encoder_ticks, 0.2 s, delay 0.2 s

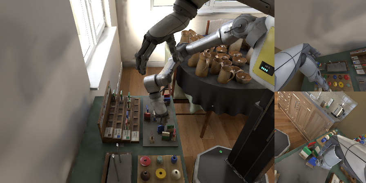R joints 20 51 -33 110 81 -65 -47, 516 -238 100, 0 4 -100, 10 99 4, 7, tips 16 34 135, 17 66 135, 6 47 80, -11 43 72. L joints 114 31 -72 71 -100 87 -115, 648 -89 599, 0 0 -100, -100 0 0, 104, tips 9 10 133, 25 -112 135, 6 -113 135, -11 -113 131. Torso joints 865. Base. Camera 898 335 888, -30 -71 -64, -91 41 -3
2274,2626,1671,3300,2971,1303,1509,7,16,34,135,17,66,135,6,47,80,-11,43,72,3342,2401,1228,2856,907,3043,735,104,9,10,133,25,-112,135,6,-113,135,-11,-113,131,865,0,0,2048

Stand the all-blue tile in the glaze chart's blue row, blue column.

2270,2614,1667,3276,2970,1314,1491,3,17,38,135,17,64,135,6,47,80,-11,43,71,3342,2400,1228,2856,907,3043,735,104,9,10,133,25,-112,135,6,-113,135,-11,-113,131,865,0,0,2048
